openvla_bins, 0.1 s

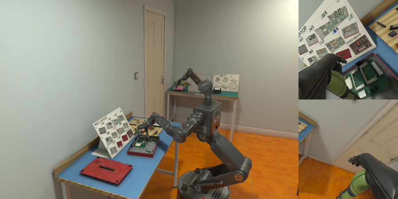R 360 -133 2395, 1 96 29, -81 -16 56, 96, tips 15 -12 123, 21 106 124, 4 106 125, -13 107 122, -28 104 102. L -69 306 1766, -10 95 29, 97 16 -18, 72, tips 15 12 123, 16 -105 124, 6 -44 74, -10 -40 66, -22 -39 59. Base. Camera 877, 0 -96 -29

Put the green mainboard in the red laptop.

128 128 128 128 128 128 255 128 128 128 128 128 128 128 128 128 128 128 128 128 128 128 128 128 129 128 128 128 163 128 120 130 128 136 130 128 128 128 128 128 128 128 128 128 128 128 128
